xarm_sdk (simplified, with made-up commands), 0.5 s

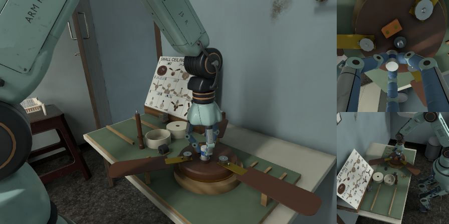R 395 -127 873, 0 0 -100, 30 -95 0, 16, tips 0 -17 146, 13 7 145, -14 8 146. Base. Camera -77 -395 1198, 72 60 -35, 62 -78 -8
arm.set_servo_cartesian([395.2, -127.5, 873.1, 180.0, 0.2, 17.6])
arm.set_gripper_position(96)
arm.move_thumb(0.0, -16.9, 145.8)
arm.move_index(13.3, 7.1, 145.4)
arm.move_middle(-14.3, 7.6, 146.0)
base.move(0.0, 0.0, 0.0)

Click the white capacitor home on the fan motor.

arm.set_servo_cartesian([396.2, -128.1, 868.0, 180.0, 0.2, 17.5])
arm.set_gripper_position(6)
arm.move_thumb(0.0, -6.9, 140.9)
arm.move_index(1.1, 0.8, 139.1)
arm.move_middle(-1.9, -0.1, 139.6)
base.move(0.1, 0.2, 0.0)
